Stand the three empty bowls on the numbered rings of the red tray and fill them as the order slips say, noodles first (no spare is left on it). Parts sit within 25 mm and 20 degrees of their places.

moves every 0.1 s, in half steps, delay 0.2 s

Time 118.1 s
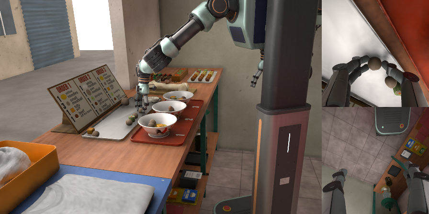C519 R651612664500600500402500478126t500425646i512574647m488574647e666579590 L465625611485598491553500415026t500522645i512479646m488479647e493545542

Lt500495499
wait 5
L500498500
hold
L501498498
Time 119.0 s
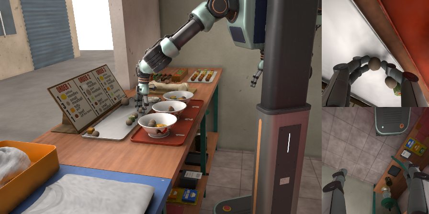C519 R651612664500600500402500478126t500425646i512574647m488574647e666579590 L465625611485599491553500415023t500520645i512480646m488480646e493545542

hold
L501496498
L504482498
L507464501
L518440507500506500500
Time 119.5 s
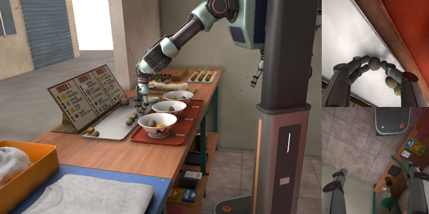C519 R651612664500600500402500478126t500425646i512574647m488574647e666579590 L465625611486599491553500415023t500520645i512480646m488480646e493545542

L534424513501514498500
L554426523500530497500
L572438533500546497500
L587454540501556496500i500504499m500505499
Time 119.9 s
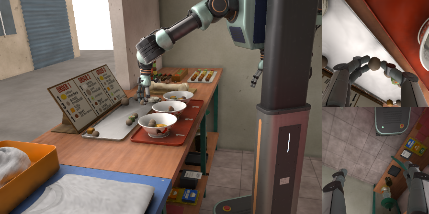C519 R651612664500600500402500478126t500425646i512574647m488574647e666579590 L470612613485599492546500411022t500520645i512480646m488480646e486534541

L591468541500558497500
L596476545501558498500
L594480547503558500500
L596484545502558501500
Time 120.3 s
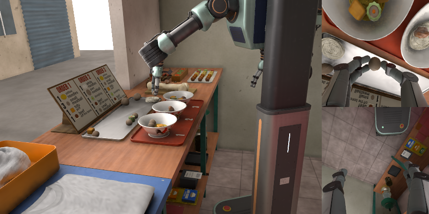C519 R651612664500600500402500478126t500425646i512574647m488574647e666579590 L488603622485599498507499400022t500520645i512481646m488481646e489539543

L593490543500556503500
L587504540500552503500
L578522535500546503500
L562540527500532503500
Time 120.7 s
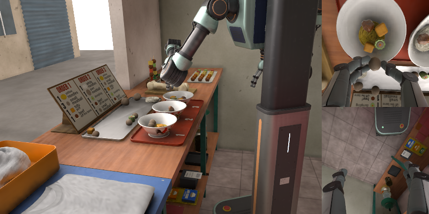C519 R651612664500600500402500478126t500425646i512574647m488574647e665579590 L507601632485599506465501406022t500520645i512481646m488481646e510564551

L544552519500520503500
L523550510
L511544502
L504532498
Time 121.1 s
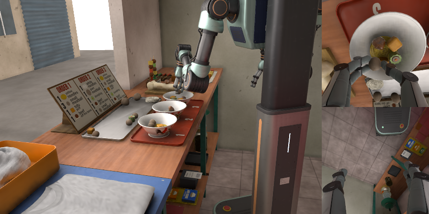C519 R651612664500600500402500478126t500425646i512574647m488574647e665579590 L519610638485599509447500415022t500520645i512481646m488481646e535576557

L503522500i500502499m500503499
L501510498t500499500i500501500m500501500
Lt500501500i500499500m500499500
Lt500502500i500497500m500498500
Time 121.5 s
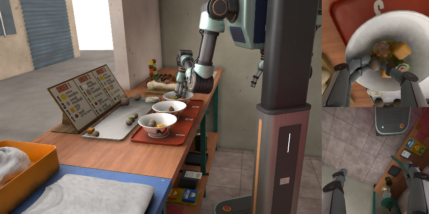C519 R651612664500600500402500478126t500425646i512574647m488574647e666579590 L520616638485599509447499415022t500520645i512481646m488481646e540577557

Lt500503500i500496500m500496500
Lt500504500i500495500m500495500
Li500495500
Li500495501m500496500
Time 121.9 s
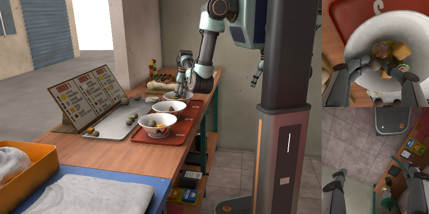C519 R651612664500600500402500478126t500425646i512574647m488574647e666579590 L520617638485598509447500415027t500523645i512480646m488479646e540577556

Li500495501
Lm500497500
L502498501500502500500i500496500
Li500496500
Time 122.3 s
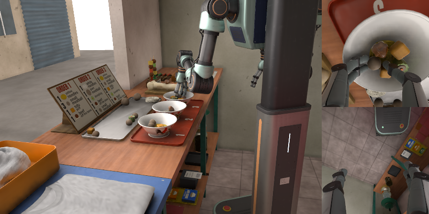C519 R651612664500600500402500478126t500425646i512574647m488574647e666579590 L520616638485598509447500415032t500525645i512477646m488476646e540577556

L501498498500500500500
L501498498
hold
Lm500500501
